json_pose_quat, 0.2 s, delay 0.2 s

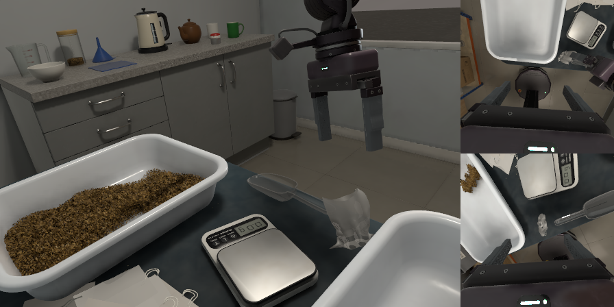R 481 -201 188, 12 23 -97, -43 -87 -26, 110. L 443 -24 357, 0 0 -100, 0 -100 0, 110. Camera 912 11 401, -60 -67 -44, -71 70 -9
{"right": {"position": [0.481, -0.201, 0.188], "rotation": [0.126, -0.965, 0.226, -0.030], "gripper": 0.110}, "left": {"position": [0.443, -0.024, 0.357], "rotation": [0.001, -1.000, 0.000, 0.001], "gripper": 0.110}}

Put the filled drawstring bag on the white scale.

{"right": {"position": [0.482, -0.202, 0.154], "rotation": [0.126, -0.965, 0.226, -0.029], "gripper": 0.070}, "left": {"rotation": [0.000, -1.000, 0.000, 0.000]}}
